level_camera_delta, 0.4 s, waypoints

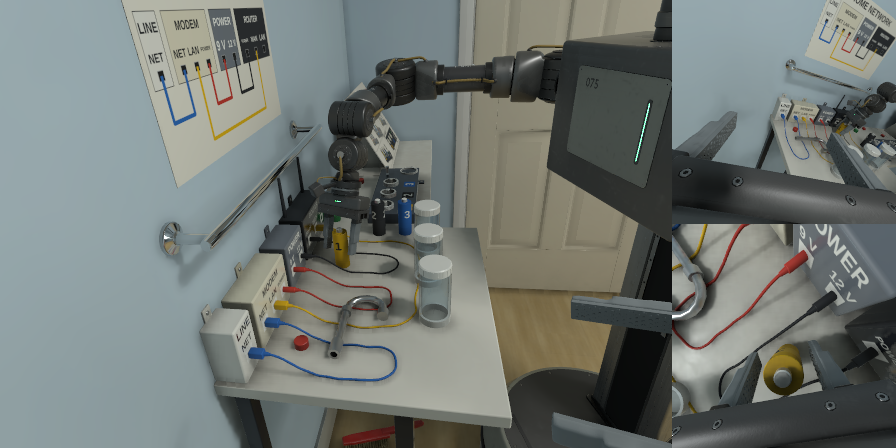R -39 474 817, -19 94 -27, -82 0 58, 58. L 162 254 230, -84 14 53, 51 -12 85, 110. Camera 528, -5 45 89, 99 10 0

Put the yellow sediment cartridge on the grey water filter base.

R500500500500500500468 L500500500
